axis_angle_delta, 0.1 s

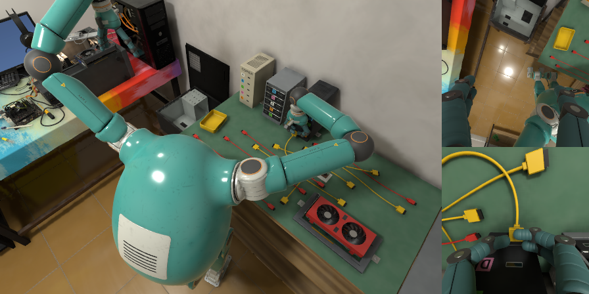R 525 -296 839, 13 -9 -99, 32 95 -5, 11, tips 0 -17 131, 12 5 128, -12 17 134. L 329 389 1221, 0 0 -100, 0 -100 0, 126, tips 0 75 145, 12 -74 147, -12 -74 147. Base. Camera -297 -333 1722, 55 28 -79, 41 -91 -4

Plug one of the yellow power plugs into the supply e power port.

right position: 0.0 0.0 0.0; rotation: 0.22 0.16 -0.96 0.2; gripper: 0.0; thumb: 0.0 0.8 -0.5; index: 0.0 0.0 0.0; middle: 0.0 -1.5 -0.8
left position: 0.0 0.0 0.0
